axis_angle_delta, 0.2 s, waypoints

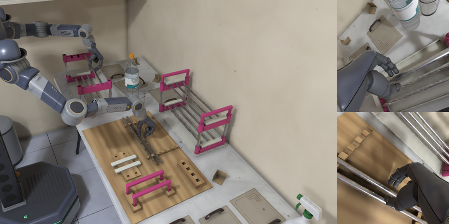R 603 -361 789, -27 0 -96, 96 1 -27, 27, tips 15 26 124, 24 68 126, 6 68 125, -10 40 66, -22 39 59. L 522 171 936, -41 0 -91, -91 0 41, 22, tips 15 -27 125, 24 -63 126, 7 -64 125, -10 -42 57, -22 -42 51. Base. Camera 61 -1446 1868, 43 67 -61, 86 -50 6

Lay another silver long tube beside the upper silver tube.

right position: 0.0 0.0 0.0; gripper: 2.7; thumb: 0.0 0.0 0.0; index: 0.0 0.0 0.0; middle: 0.0 0.0 0.0; ring: 0.0 0.0 0.0; little: 0.0 0.0 0.0
left position: 0.0 0.0 0.9; gripper: 2.8; thumb: 0.0 0.2 -0.1; index: 0.0 -0.5 0.0; middle: 0.0 -0.3 0.0; ring: 0.0 0.1 0.5; little: 0.1 0.2 0.5
base: 0.0 0.0 0.0
